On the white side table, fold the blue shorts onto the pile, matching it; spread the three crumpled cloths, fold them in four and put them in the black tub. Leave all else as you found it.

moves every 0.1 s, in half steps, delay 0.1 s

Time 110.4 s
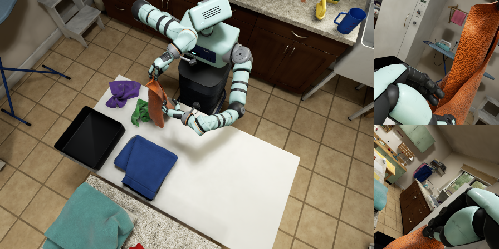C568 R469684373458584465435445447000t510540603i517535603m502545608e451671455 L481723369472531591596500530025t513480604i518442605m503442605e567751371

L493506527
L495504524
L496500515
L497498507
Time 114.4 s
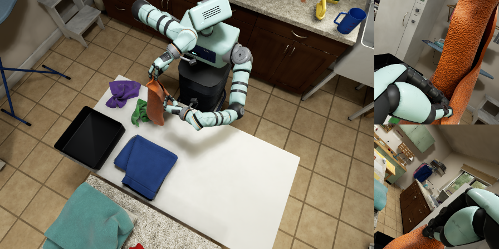C568 R469684373458584465435445447000t510540603i517535603m502545608e451671455 L479725374472531591596501530000t515468605i518457605m503462605e567753372

R500498503500502500500 L518492494493492497500
L525490490492490499500
R501498504500502500500 L526488488490490500500
R501500504 L529486489489488498500
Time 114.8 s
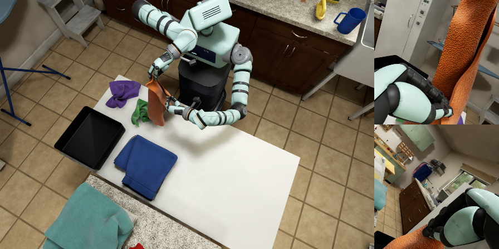C568 R469685373457584466435445447000t510540603i517535603m502545608e451671455 L483724371467535587594501535000t516468605i518457605m503462605e573752371

R500500503500502500500 L529484489489488498500
R500500503500504500500 L531482488489488498500
R501502504 L531478485489486498500
R501502504500502500500 L532476487487484499500
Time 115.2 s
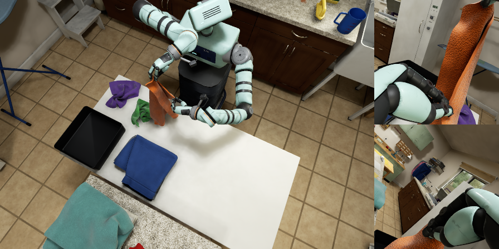C568 R469685373457584467434445449000t510540603i517535603m502545608e452671454 L490721368459543580590504544000t516468605i518457605m503463605e581749370

R498502504500504500500 L531474488486484498500i497525485
R498502504 L531472488486486498500
R498502504499502498500 L531470488484484499500t501465477
R500502503499504498500 L529468489482480498500i497527484m500504497
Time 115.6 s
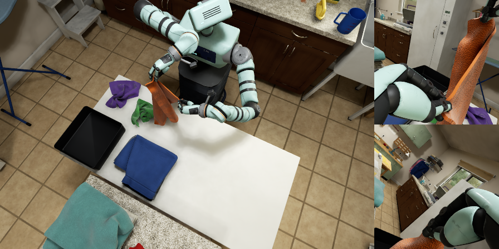C568 R469687373456584468433445450000t510540603i517535603m502545608e453671454 L496716364450551570584508554000t518462604i518456606m505472599e588745370

R501504504500504500500 L529466492478478496500m500501500
R501504504 L529464492476478495500
R498504504500504500500 L529460492476478495500
R498504504 L524458492476478495500e517468503
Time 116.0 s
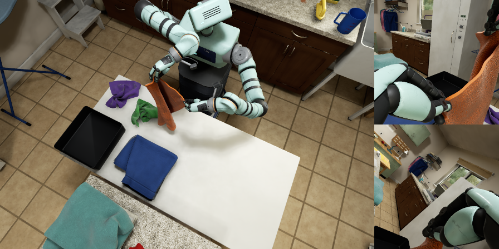C568 R469688373455584469431446452000t510540603i517535603m502545608e454671454 L503710360442563552574515565000t518462604i518456606m505474598e596737371

R500504503500504500500 L523458494476480495500
R498506504 L521456495478480496500
R499506506500502500500 L521456495478480496500
R499504506500504500500 L519458496480482497500
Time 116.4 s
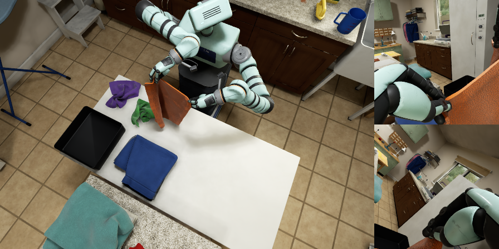C568 R469690373455584470430446453000t510540603i517535603m502545608e455671453 L508701357438572530564525573000t518462604i518456606m505474598e600729372

R500504503 L516462498483484497500
R500504503500502500500 L513466498485486496500
R500504503 L510470497486488498500
L506478501
